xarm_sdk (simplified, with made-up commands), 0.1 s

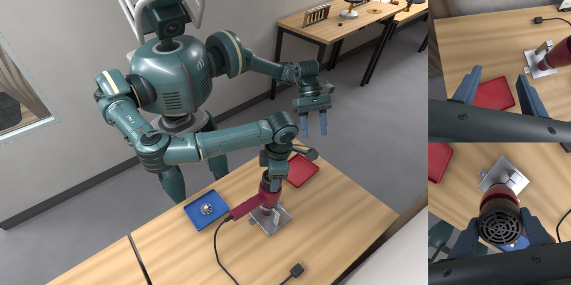R 494 56 208, 0 1 -100, 79 -61 -1, 59. L 455 279 235, 60 -30 -75, -45 -89 0, 52. Base. Camera 765 -289 812, -60 35 -72, 56 82 -7
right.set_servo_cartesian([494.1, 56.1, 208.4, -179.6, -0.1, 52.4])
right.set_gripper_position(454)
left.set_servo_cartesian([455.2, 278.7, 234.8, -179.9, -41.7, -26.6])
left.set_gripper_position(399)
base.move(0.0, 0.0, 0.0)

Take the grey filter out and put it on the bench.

right.set_servo_cartesian([493.5, 48.9, 231.4, -179.6, -0.1, 52.3])
right.set_gripper_position(378)
left.set_servo_cartesian([454.8, 278.7, 235.3, -179.9, -41.7, -26.6])
base.move(-0.1, 0.1, 0.0)
